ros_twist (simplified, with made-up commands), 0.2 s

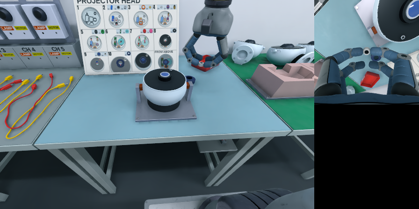R 692 14 890, 3 -2 -100, 51 86 0, 13, tips 18 -14 130, 18 15 130, -18 12 130, -18 -12 130. Base. Head -4 43. Camera 317 184 1071, 73 -5 -68, -7 -100 0

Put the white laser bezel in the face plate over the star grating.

twist: {linear: {x: 0.070, y: 0.203, z: 0.015}, angular: {x: 0.00, y: 0.00, z: 0.00}}
gripper: {position: 0.011}
thumb: {thumb_x: 0.000, thumb_y: 0.000, thumb_z: 0.000}
index: {index_x: 0.000, index_y: 0.000, index_z: 0.000}
middle: {middle_x: 0.000, middle_y: 0.000, middle_z: 0.000}
ring: {ring_x: 0.000, ring_y: 0.000, ring_z: 0.000}
cmd_vel: {linear: {x: 0.000, y: 0.000}, angular: {z: 0.00}}
head: {pan: 0.00, tilt: 0.00}
